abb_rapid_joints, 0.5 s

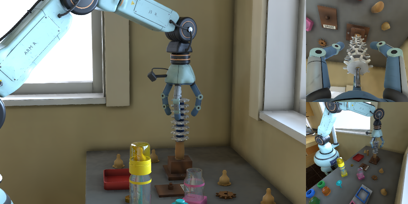R joints -17 27 75 -3 68 -44, 533 163 976, 0 0 -100, 47 88 0, 72, tips 0 -44 147, 39 22 147, -38 22 146. Torso joints 200. Camera 77 -1182 1261, 26 95 -18, 96 -27 0
MoveAbsJ [-17.1,27.1,74.6,-3.2,68.0,-43.8], vmax, fine, tool0;
g_MoveTo 72.1;
Set_thumb [0.0,-43.7,146.6];
Set_index [38.5,22.4,146.6];
Set_middle [-38.0,22.1,146.4];
Set_torso [199.8];

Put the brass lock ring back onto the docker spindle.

MoveAbsJ [-17.5,24.3,64.8,-3.0,80.6,-44.0], vmax, fine, tool0;
g_MoveTo 72.0;
Set_thumb [0.0,-43.9,146.7];
Set_index [38.4,22.3,146.7];
Set_middle [-37.8,21.8,146.3];
